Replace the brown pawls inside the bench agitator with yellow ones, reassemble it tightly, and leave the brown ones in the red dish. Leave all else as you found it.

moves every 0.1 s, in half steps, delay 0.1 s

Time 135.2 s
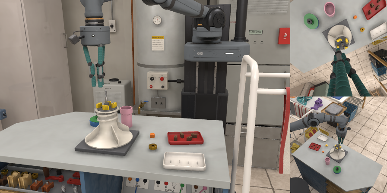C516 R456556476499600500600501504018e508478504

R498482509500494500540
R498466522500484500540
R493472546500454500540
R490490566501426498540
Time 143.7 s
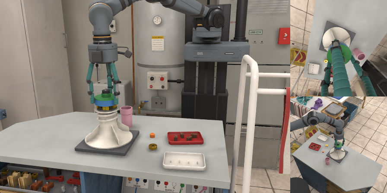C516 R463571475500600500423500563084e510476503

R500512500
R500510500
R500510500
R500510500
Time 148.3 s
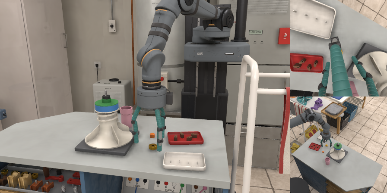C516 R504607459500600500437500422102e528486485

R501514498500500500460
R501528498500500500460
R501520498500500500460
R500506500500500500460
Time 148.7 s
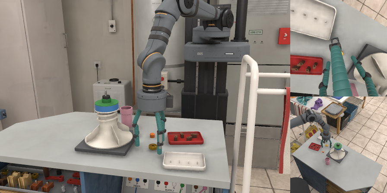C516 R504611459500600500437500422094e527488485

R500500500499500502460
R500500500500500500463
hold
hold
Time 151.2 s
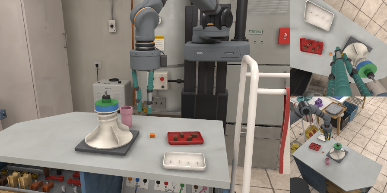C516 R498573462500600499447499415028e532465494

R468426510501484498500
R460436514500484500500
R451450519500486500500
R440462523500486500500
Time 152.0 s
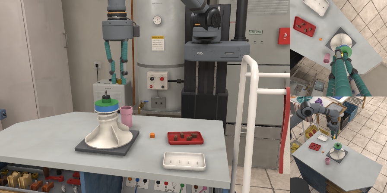C516 R474552470500600500468500405028e520457504

R437514524499488502500e456530510
R460530514499494502500
R486530504500498503500
R497516500
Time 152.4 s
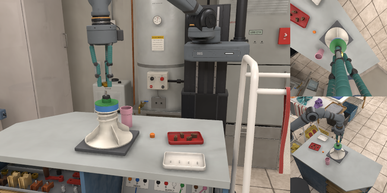C516 R463557475500600500475500403028e509464506

hold
hold
hold
R500502500
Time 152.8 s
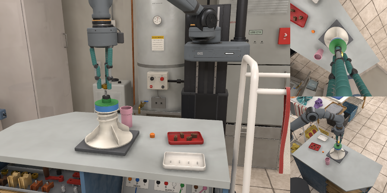C516 R463558475499600500475500403027e509464506

R498506499
R500508500
R500510500
R500510500
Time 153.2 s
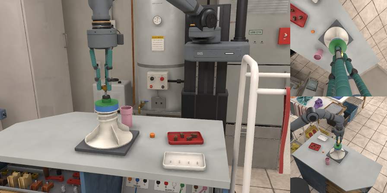C516 R462559475500600500475500403027e509465505

R500510500
R500508500
R500508500
R500510500
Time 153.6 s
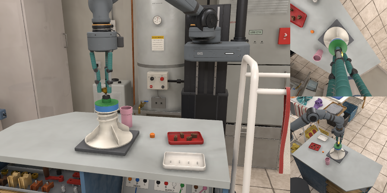C516 R462562475500600500475500403027e508466505

R500510500
R500508500
hold
R500500500
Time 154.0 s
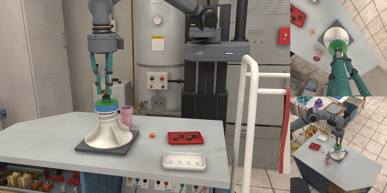C516 R462563475499600500475500403027e508467505

hold
hold
hold
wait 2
R500500500500542500504
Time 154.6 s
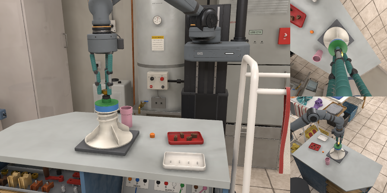C516 R462563475500600500475500403027e508467505

R500500500500586500500
R502500501498602499500
R500500500498600499500
R500500500500600500500
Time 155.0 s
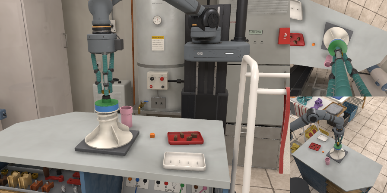C516 R462563475500600500418500442027e509468504

R500500500500602500500
R500500500498602499500
R500500500500602500500e510518498
R500500500500602500500
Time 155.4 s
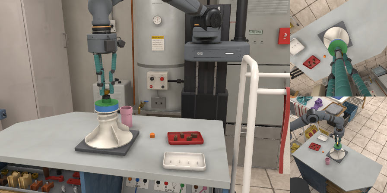C516 R462563475500600500400500506027e510470504

R500500500499602502500
R500500500499600502500
R500500500499602502500
R500500500499602502500
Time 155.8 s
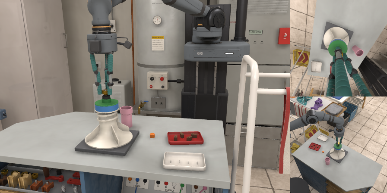C516 R463563475500600501433500574027e511473504

R500500500499602502500
R500500500499602502500
R500500500499602502500e504516498
R499500502499602502500
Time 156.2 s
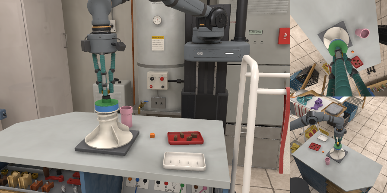C516 R463563475501600500505500600027e512475503

R499500502499600502500
R499500502499600502500
R499500502499602502500e504522498
R499500502500602500500
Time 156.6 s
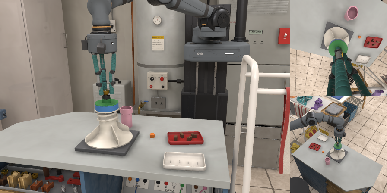C516 R463563474500600500580500561027e513480503

R499500502500600500500
R499500502500602500500
R499500502500602500500
R499500502500602500500
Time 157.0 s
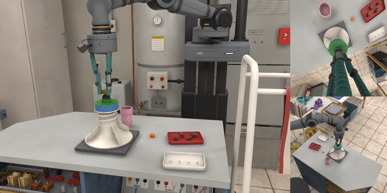C516 R463563474500600500600500497027e514482503

R499500502500602500500
R500500503500602500500e503522500
R500500503500594500500
R500500503500558500500
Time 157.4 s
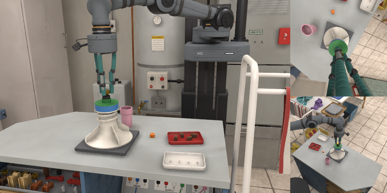C516 R463563474500600500570500429027e514486503

R500500503500520500500
hold
hold
R500498500
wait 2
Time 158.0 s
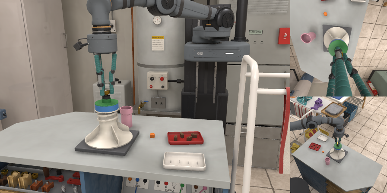C516 R462563474500600500556500417027e514488503

hold
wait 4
R500500503500496500510
R500500503500486500507
R500500503500448500500
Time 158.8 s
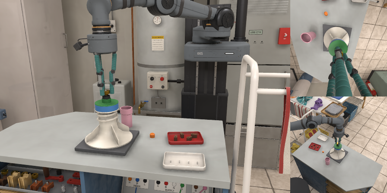C516 R463563475500600500559500419031e514488503

R500502500500410500500
R501502498500396500500
R500500500500394500500
R501498498500390500500
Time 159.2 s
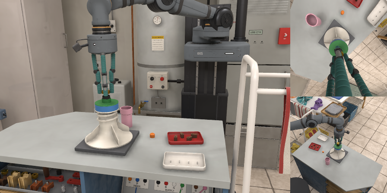C516 R463563475500600500596500472034e514484503

R500498500500392500500
R500500500500392500500e497488500
R500500500500390500500
R500500500500390500500
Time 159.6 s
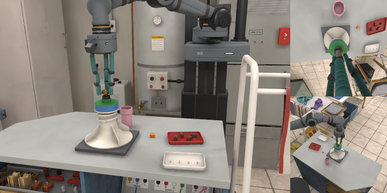C516 R463563475500600500579500561034e513480503

R500500500500392500500
R500500500500394500500
R500500500500390500500
R500500500500392500500e499492502
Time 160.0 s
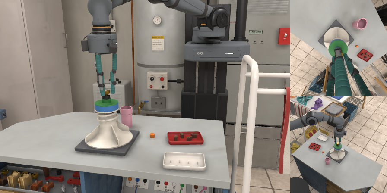C516 R463563475500600500519500598034e512477503

R500500500500392500500
R500498500500390500500
R500498500500392500500
R500500500501394498500
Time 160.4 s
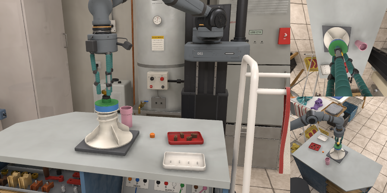C516 R463563475500600500439500579034e512474504

R500500500501392498500
R500502500500390500500
R500500500500392500500
R500498500500390500500
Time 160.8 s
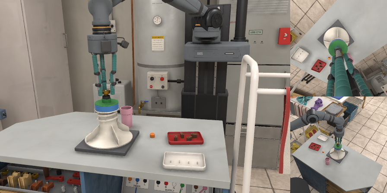C516 R463563475500600500400500509034e510470504

R500500500500392500500e496492502
R500500500500392500500
R500500500500392500500
R500500500500392500500
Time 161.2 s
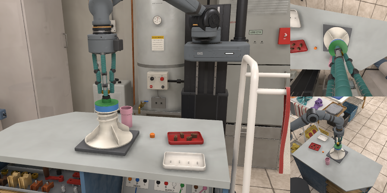C516 R463563475500600500425500433034e509468505

R500500500500398500500
R500500500500436500500
R500500500
R500500500500498500500
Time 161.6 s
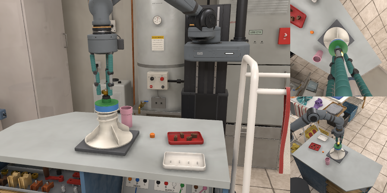C516 R463563475500600500476500403034e508466505

R500500500
R500500500500502500488
R500500500500504500500
R500500500500516500500
R500500500500552500500
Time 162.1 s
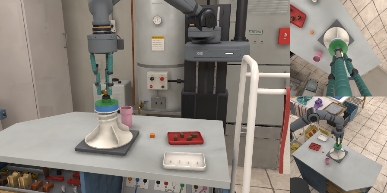C516 R462563475500600499475499403029e508466505

R500500500500590500500e509514495
R500500500500604500494
R500500500500608500500
R500500500500610500500
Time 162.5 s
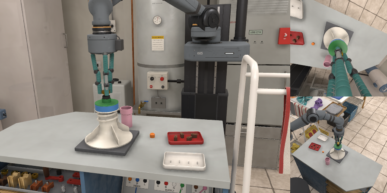C516 R462563475500600500426500433027e509468504

R500500500500608500500
R500500500500606500500
R500500500498608499500
R500500500497610500500e508520499
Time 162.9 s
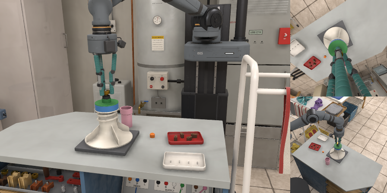C516 R463563475500600501402500519027e510471504

R500500500500608500500
R500500500500608500500
R500500500499610502500
R500500500499610502500
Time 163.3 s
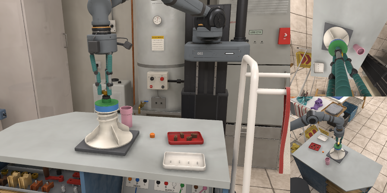C516 R463563475501600500439500579027e511474504

R500500500499610502500
R499500502500608500500
R499500502500610500500
R499500502499610502500e506520499
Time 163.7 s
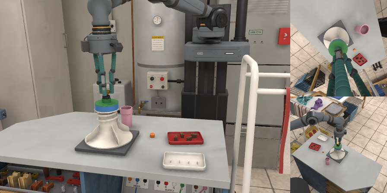C516 R463563475501600500528500596027e512477503

R499500502499608502500
R499500502502608501500
R499500502502610501500
R499500502500608500500
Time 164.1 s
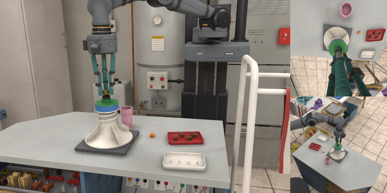C516 R463563474500600500585500552027e513480503

R500500503500608500500
R500500503502608501500e507522498
R500500503500610500500
R500500503500610500500
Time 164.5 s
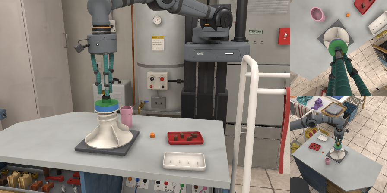C516 R463563474500600500596500473027e514484503

R500500503500602500500
R500500503500564500500
hold
hold
